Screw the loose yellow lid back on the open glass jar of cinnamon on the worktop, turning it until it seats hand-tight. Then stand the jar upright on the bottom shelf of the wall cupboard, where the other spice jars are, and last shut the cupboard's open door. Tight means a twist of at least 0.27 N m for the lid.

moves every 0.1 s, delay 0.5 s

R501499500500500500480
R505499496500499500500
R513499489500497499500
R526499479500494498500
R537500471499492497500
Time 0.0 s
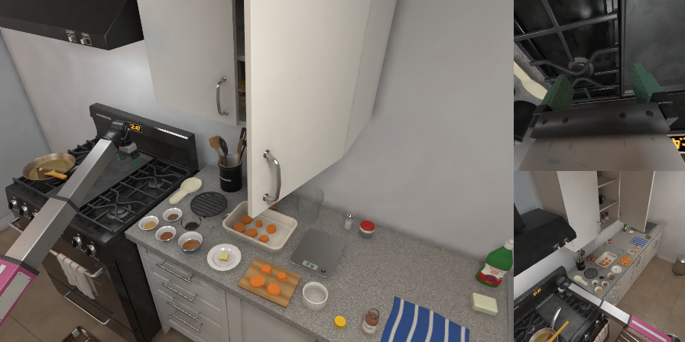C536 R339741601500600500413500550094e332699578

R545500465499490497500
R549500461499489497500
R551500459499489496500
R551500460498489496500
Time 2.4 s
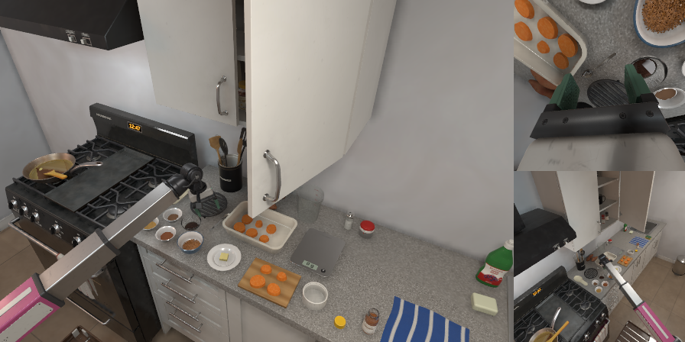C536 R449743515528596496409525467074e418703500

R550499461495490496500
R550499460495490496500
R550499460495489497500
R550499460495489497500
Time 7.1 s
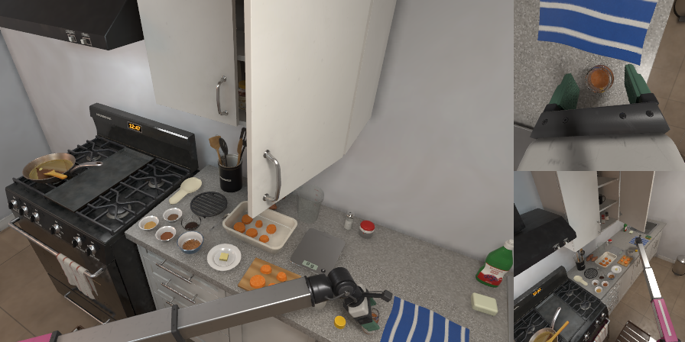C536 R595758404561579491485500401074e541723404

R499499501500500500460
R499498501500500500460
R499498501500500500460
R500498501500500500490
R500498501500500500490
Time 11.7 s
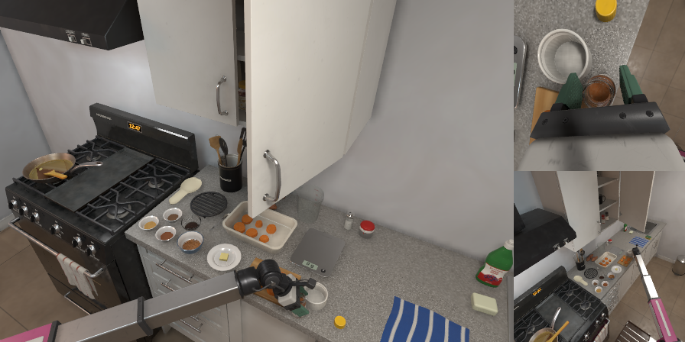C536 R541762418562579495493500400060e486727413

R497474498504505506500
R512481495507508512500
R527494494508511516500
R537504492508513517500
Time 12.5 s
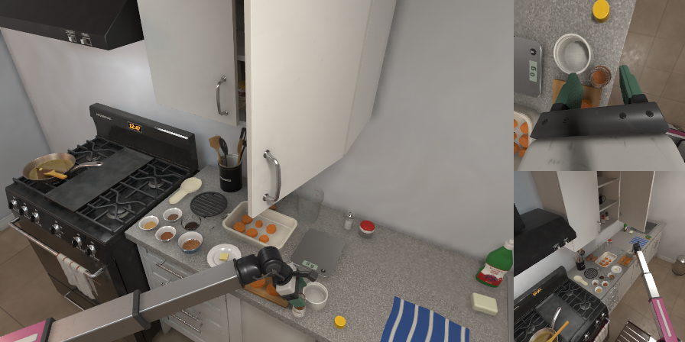C536 R539747416551586497484506401060e487712412

R537508492503514517500
R533511493502513515500
R520516496501508509500
R507517498501503504500
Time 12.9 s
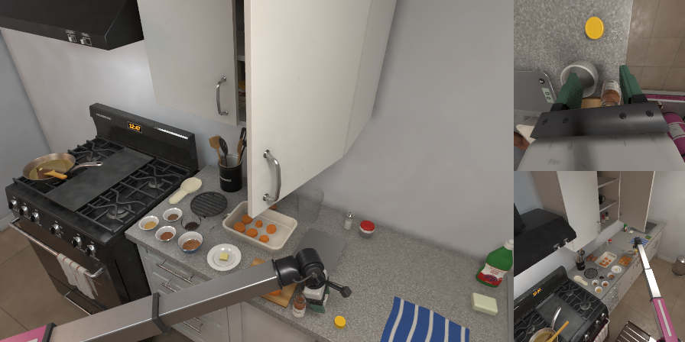C536 R556751413526597498462508408060e516708409

R500509500
hold
hold
hold
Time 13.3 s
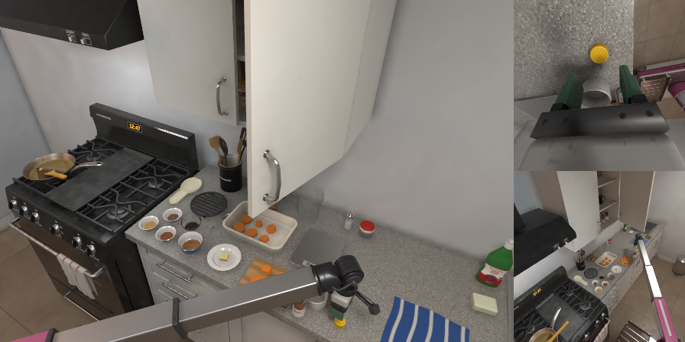C536 R571756409502600500443501418060e544710405

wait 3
R499508500
R500518500
R500525500
R499526500
R499521500
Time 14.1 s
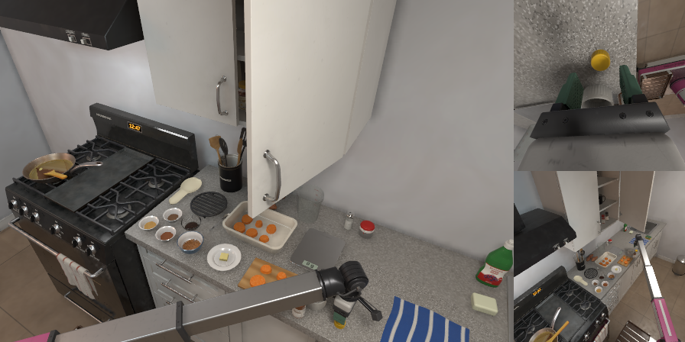C536 R572760409500600500442500418060e547714404

R499515500
R499508501
hold
hold
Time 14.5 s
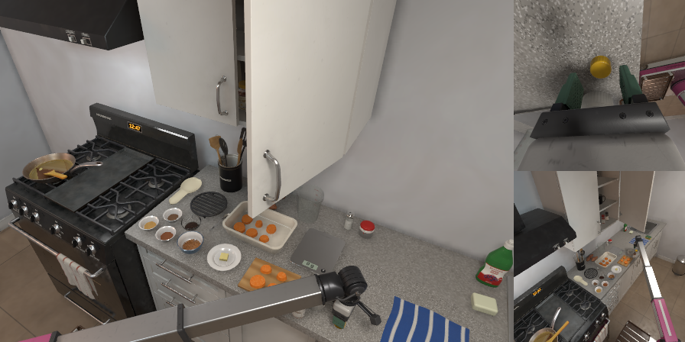C536 R572767409500600500442500418060e548721404

hold
R499498500499500500460
R499498500499500500460
R499498501500500500460
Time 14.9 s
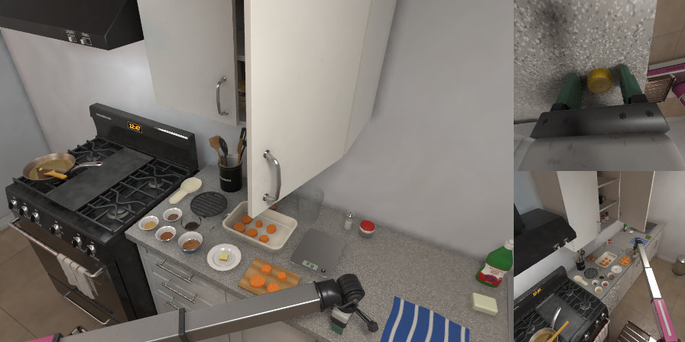C536 R572774408500600500442500418060e547728404

R500498501500500500460
R500498501500500500490
R499498500500500500490
R499494500500500500490
R500485501
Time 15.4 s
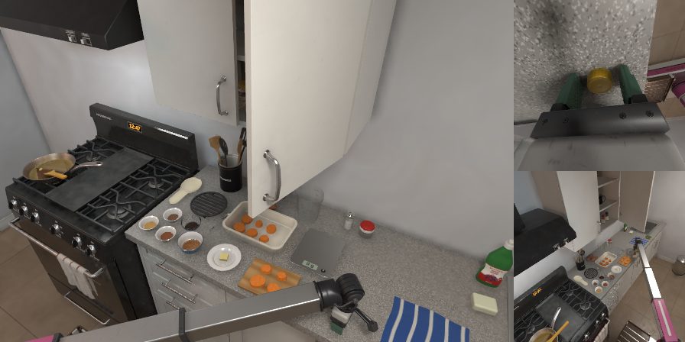C536 R572774408500600500442500418058e547728404

R496475502500497500500
R488465504500492500500
R481459505500489500500
R478457505500488500500
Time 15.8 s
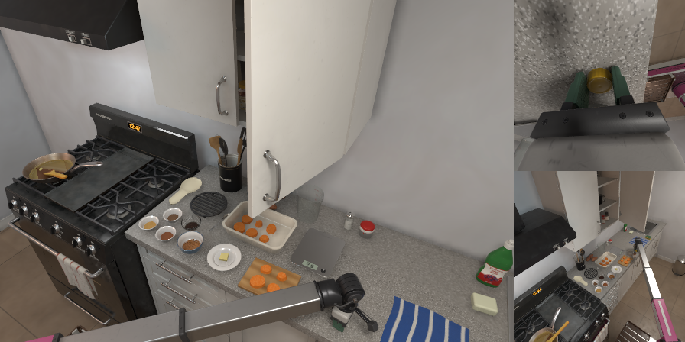C536 R572774408500600500442500418038e547728404

R475461506500487500500
R471466508500486500500
R467475509500485500500
R464484509500485500500
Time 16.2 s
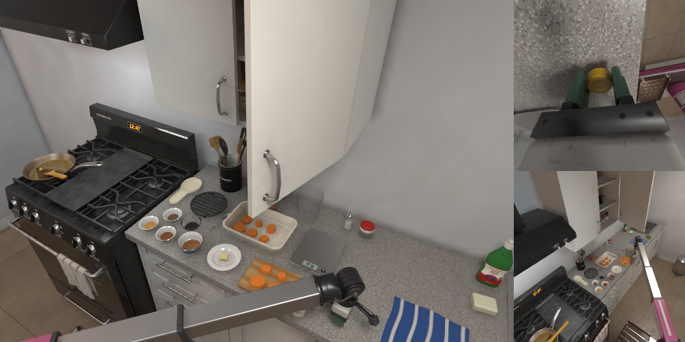C536 R570765409500600500447500415038e545719404

R462493510500486500500
R462498510500487500500
R466500509500489500500
R472500507500491500500
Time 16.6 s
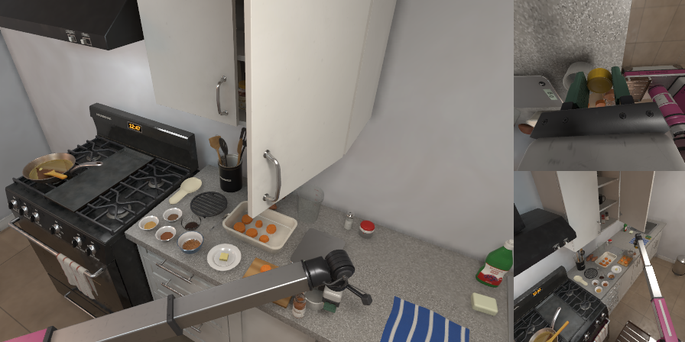C536 R559749412500600500464500407038e535705407

R481499505500494500500
hold
hold
hold
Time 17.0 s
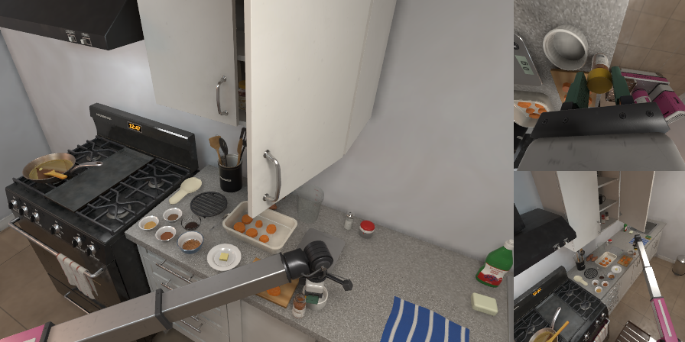C536 R544745415500600500485500401038e519701410

R499499501
hold
hold
hold
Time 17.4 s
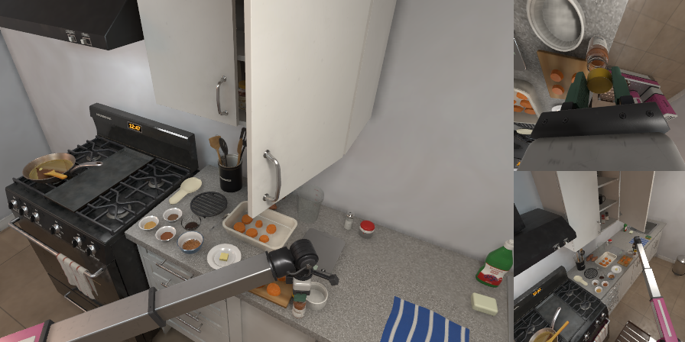C536 R535745417500600500495500400038e511702411

R500498501
R502499501
R504500502
R504501502
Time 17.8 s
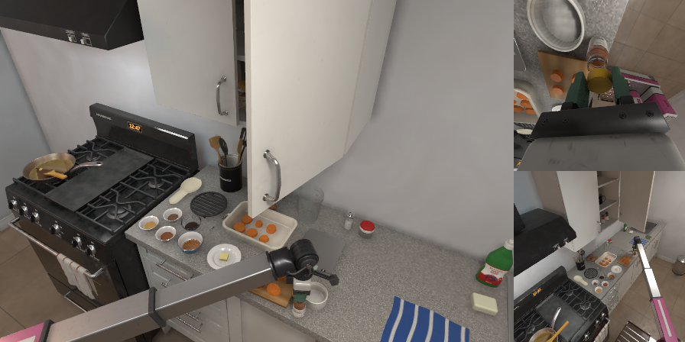C536 R536745417500600500494500400038e511702411

R502502502
R501503501
R500504501
R500504501
R499504501
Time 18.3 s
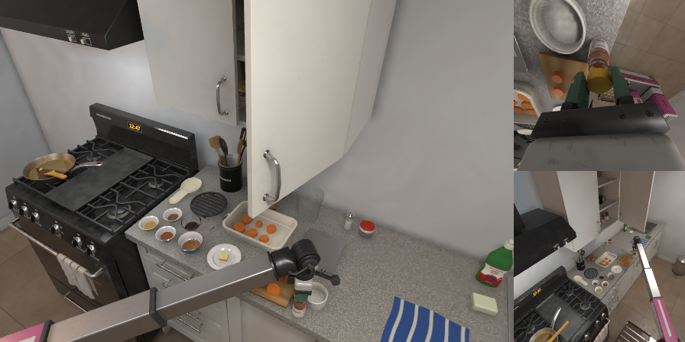C536 R537746417500600500494500400038e513702411

R499504501
R499505501
R499505501
R499504500
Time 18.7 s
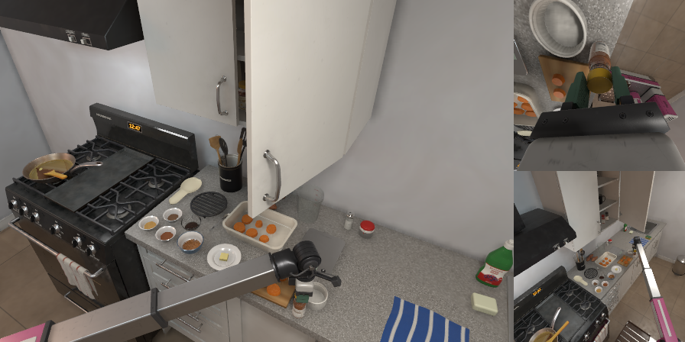C536 R538748418500600500494500400038e514704412

R499504501
R499504501
R499498501
hold
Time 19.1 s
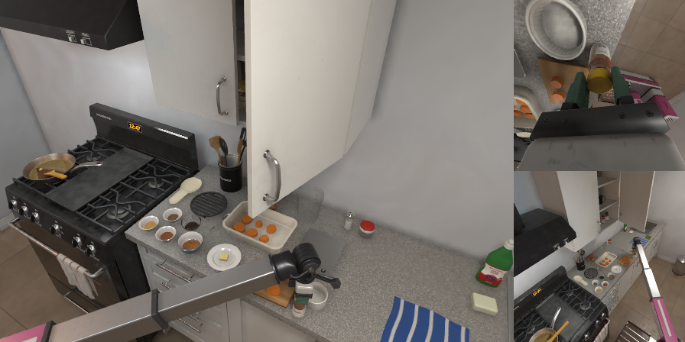C536 R538751418500600500494500400038e514707412

hold
hold
hold
hold
R499501501
